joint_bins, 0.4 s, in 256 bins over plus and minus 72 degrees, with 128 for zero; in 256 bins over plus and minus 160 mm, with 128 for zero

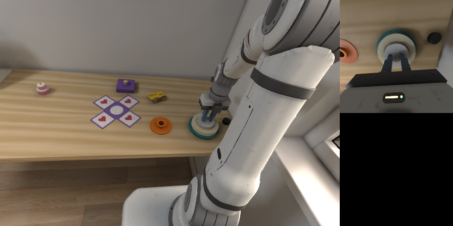R joints 18 9 129 0 42 -18, 416 -117 64, 0 0 -100, 0 -100 0, 23. Torso joints 397. Camera -52 179 579, 68 -18 -71, -12 -98 14

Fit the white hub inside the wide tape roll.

128 130 129 128 126 128 27 128
